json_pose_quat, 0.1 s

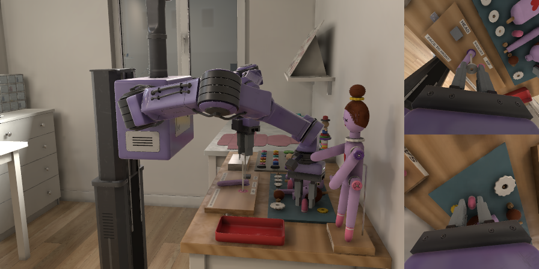R 528 -156 37, 0 1 -100, -94 34 1, 27. L 337 44 135, 0 -1 -100, 71 -70 0, 26. Base. Camera 451 -1228 438, -20 96 -19, 98 20 -2
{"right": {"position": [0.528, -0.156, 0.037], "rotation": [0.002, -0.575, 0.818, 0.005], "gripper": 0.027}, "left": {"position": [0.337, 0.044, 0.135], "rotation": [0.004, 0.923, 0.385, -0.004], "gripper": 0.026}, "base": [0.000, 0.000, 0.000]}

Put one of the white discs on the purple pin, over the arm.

{"right": {"position": [0.527, -0.156, 0.030], "rotation": [0.003, -0.575, 0.818, 0.004]}, "left": {"position": [0.338, 0.044, 0.127], "rotation": [0.004, 0.923, 0.385, -0.003], "gripper": 0.000}}
